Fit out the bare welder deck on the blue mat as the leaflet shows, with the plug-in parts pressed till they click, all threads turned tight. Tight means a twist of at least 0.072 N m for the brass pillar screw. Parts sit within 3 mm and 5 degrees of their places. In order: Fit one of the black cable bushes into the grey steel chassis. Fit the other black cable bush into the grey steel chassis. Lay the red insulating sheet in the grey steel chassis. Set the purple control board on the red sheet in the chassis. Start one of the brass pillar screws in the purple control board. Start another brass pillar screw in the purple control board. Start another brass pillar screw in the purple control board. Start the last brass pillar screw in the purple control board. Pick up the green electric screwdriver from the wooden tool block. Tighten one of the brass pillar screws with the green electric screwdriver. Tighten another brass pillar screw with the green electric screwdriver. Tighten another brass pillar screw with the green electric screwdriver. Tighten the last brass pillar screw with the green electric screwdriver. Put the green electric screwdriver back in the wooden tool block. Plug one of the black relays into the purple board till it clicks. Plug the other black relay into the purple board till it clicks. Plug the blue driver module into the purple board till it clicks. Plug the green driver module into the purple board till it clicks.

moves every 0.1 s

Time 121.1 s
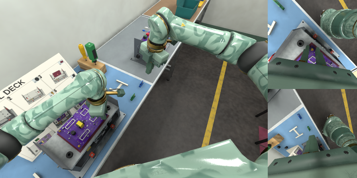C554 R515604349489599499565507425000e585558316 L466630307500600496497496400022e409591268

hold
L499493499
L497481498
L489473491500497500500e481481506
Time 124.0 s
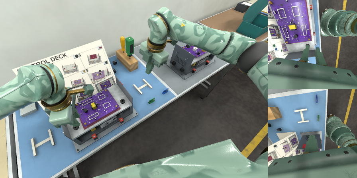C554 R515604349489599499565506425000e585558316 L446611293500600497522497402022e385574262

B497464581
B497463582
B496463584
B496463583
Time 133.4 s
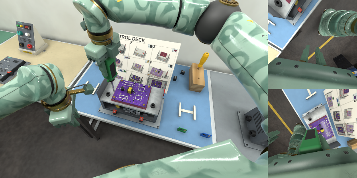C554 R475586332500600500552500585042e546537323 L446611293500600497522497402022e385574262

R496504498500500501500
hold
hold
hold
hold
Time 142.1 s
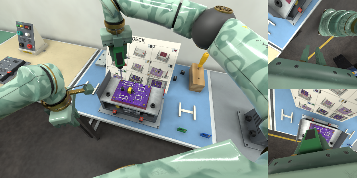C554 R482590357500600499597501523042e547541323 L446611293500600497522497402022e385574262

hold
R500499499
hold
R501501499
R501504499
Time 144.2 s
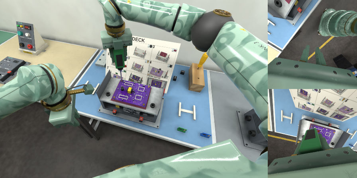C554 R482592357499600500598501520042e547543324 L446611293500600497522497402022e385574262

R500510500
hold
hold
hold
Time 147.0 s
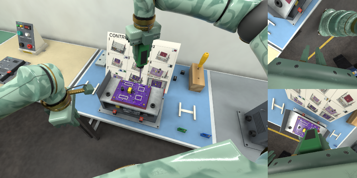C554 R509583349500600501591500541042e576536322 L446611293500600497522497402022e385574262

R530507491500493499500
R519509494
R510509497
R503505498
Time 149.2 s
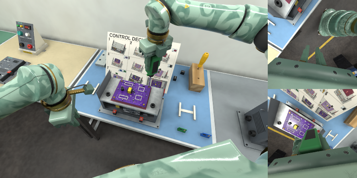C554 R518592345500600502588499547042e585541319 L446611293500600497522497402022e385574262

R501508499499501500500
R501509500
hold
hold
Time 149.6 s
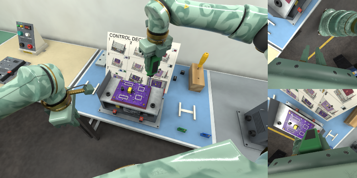C554 R518592346500600501589499546042e585541319 L446611293500600497522497402022e385574262

hold
R501509499499501500500
hold
hold
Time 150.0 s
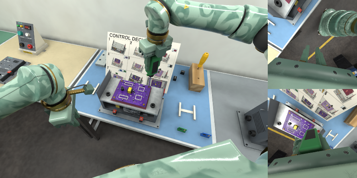C554 R518592345501600502589499546042e585541319 L446611293500600497522497402022e385574262

R501509500
hold
R501509499499501501500
hold
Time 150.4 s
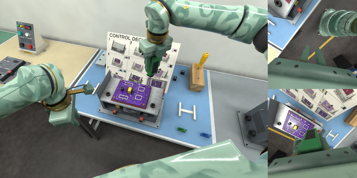C554 R518592345500600502589499545042e585541319 L446611293500600497522497402022e385574262

hold
hold
R500509500498501500500
hold
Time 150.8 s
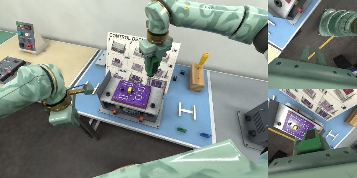C554 R518593345500600501590499544042e585541319 L446611293500600497522497402022e385574262

R501509499
hold
R501509499
R501509499499501500500
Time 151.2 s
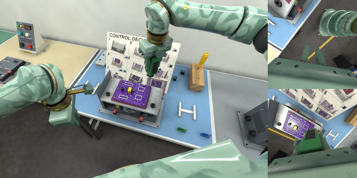C554 R518593346500600501590499544042e585542319 L446611293500600497522497402022e385574262

hold
hold
R501509499
hold
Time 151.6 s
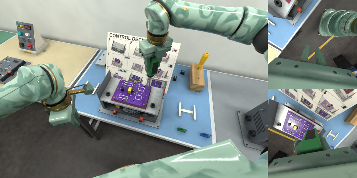C554 R518593345501600501590499544042e585542319 L446611293500600497522497402022e385574262

R501509500499501500500
R500499500500500500500
hold
hold
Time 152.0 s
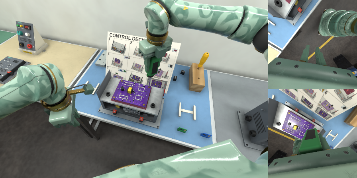C554 R518593345501600501589499545042e585541319 L446611293500600497522497402022e385574262

R501499500
hold
hold
R500499500500499500500
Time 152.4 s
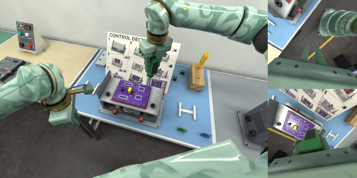C554 R518593345500600501590499544042e585542319 L446611293500600497522497402022e385574262

R500497500500498500500
R500487499
R499476496501498500500
R497477490500488500500
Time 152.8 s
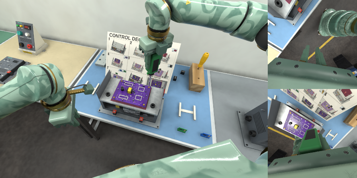C554 R518588344500600501588499547042e585539318 L446611293500600497522497402022e384574262

R495485484500477499500
R494490481500471499500
R494492480499469500500
R494494479499469500500
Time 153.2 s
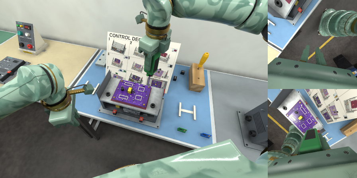C554 R516584337501600501563499578042e585534318 L446611293500600497522497402022e385574262

R493497479499469500500
R493498479499468500500
R493499479500468500500
R493501479500470500500
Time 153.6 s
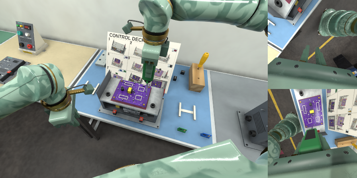C554 R513583328500600501519499598042e584532319 L446611293500600497522497402022e385574262

R494502481499472500500
R495502484499475500500
R496503487500480500500
R498506490500488500500
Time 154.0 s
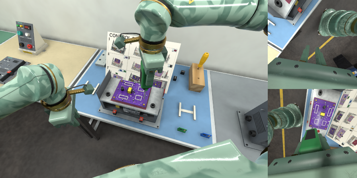C554 R511585321500600501482499598042e583531319 L446611293500600497522497402022e385574262

R499508492500495500500
R499505495
hold
hold
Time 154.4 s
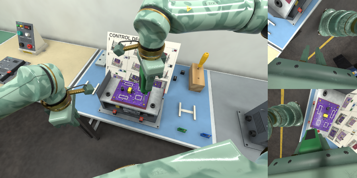C554 R510588319500600501477499597042e582532320 L446611293500600497522497402022e385574262

hold
hold
R503502500
R505505500
R504506500
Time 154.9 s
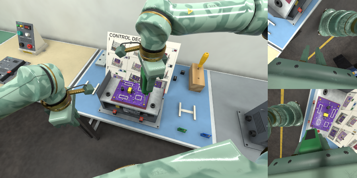C554 R511589319500600501478500597042e583533319 L446611293500600497522497402022e385574262

R501505500
R500503500
hold
hold
R500498499
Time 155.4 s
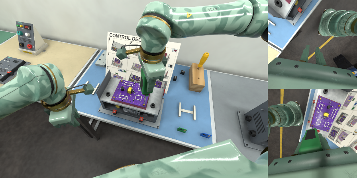C554 R511591320500600501478499597042e583534319 L446611293500600497522497402022e384574262

hold
R499501499
R499504499
R500506499
R500506499
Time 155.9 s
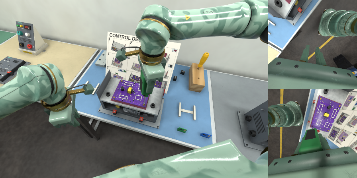C554 R511592319500600501478499597042e583535319 L446611293500600497522497402022e385574262

R500507499500501500500
R501508500
R501508500
hold
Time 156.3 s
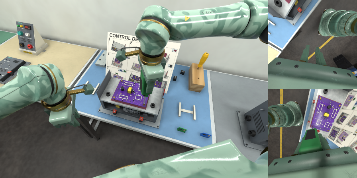C554 R511592320500600501478499598042e583535320 L446611293500600497522497402022e385574262

R501508500499501500500
hold
hold
R501508499
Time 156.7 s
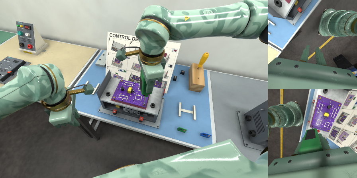C554 R511592320500600501479500598042e583535320 L446611293500600497522497402022e385574262

hold
R501508499500501500500
hold
R501508500
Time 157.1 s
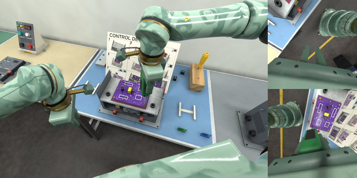C554 R511593320500600501480499598042e583535320 L446611293500600497522497402022e385574262

R501508500
R501508500
R501509500499501500500
hold
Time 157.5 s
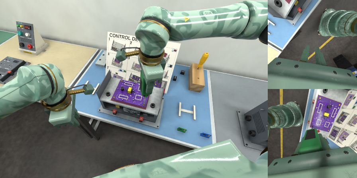C554 R511593320500600501481499598042e583535320 L446611293500600497522497402022e385574262

R501508499
R501508499
hold
R501508499499501500500
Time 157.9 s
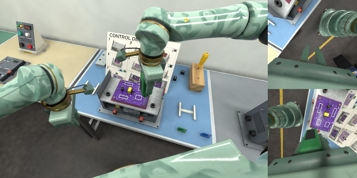C554 R511593320500600501481499598042e583536320 L446611293500600497522497402022e385574262

hold
R501508499
hold
R501508500499501500500
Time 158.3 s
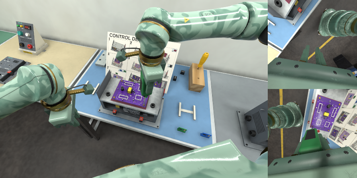C554 R511593320500600501482499598042e583536320 L446611293500600497522497402022e385574262

hold
hold
R501509499
hold
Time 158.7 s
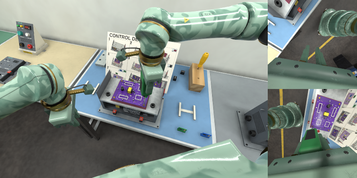C554 R511593320500600501483499598042e583536320 L446611293500600497522497402022e385574262

R501508499500501500500
hold
R500499501500500500500
hold
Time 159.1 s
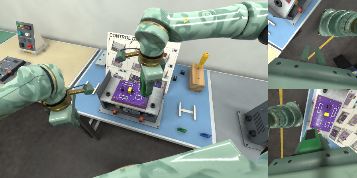C554 R511593320501600501480499598042e583535320 L446611293500600497522497402022e385574262

hold
hold
hold
R501499500501500500500
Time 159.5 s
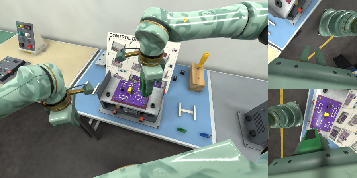C554 R511593320501600500480500598042e583536320 L446611293500600497522497402022e385574262

R501497500501498500500
R501488500
R504476502500501500500
R515470509500507500500
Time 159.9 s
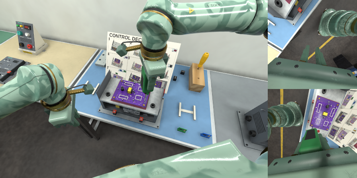C554 R513587320500600501481499598042e584533319 L446611293500600497522497402022e385574262

R528470518500513500500
R537472523500521500500
R541476524500528500500
R543484525500531500500
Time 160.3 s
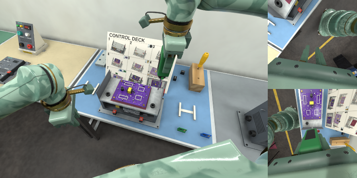C554 R528576330500600500515500599042e596528312 L446611293500600497522497402022e384574262

R545494526500532499500
R546502527500532499500
R546509527500532500500
R545513527501531500500
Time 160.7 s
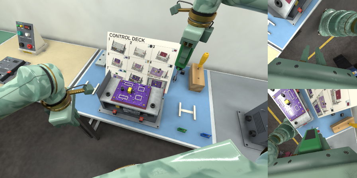C554 R548578342499600500559501581042e608530304 L446611293500600497522497402022e384574262

R544515527501531499500
R544517527500532499500
R543518527500532499500
R543519527500531499500
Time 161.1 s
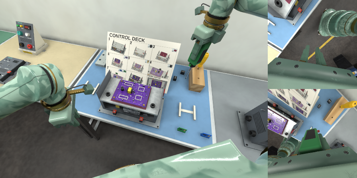C554 R566585354500600500589501545042e613534300 L446611293500600497522497402022e384574262

R542519527501531499500
R542519526501532499500
R542519526501531500500
R541519526501530500500
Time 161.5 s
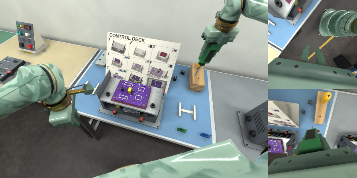C554 R584594365499600500600501500042e614538299 L446611293500600497522497402022e384574262

R538519524500528499500
R532516521500520499500
R526513517501512499500
R517512511
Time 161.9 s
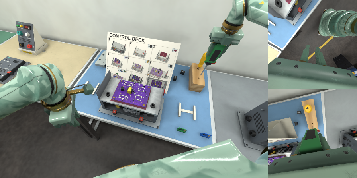C554 R597601374499600500597501474042e610541302 L446611293500600497522497402022e384574262

R509511505
R503506502500500499500
R500501500
R499499499
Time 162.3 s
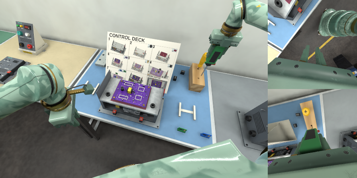C554 R599603375500600500596500474042e609543304 L446611293500600497522497402022e384574262

hold
hold
R497502500
R494505501
R495506501
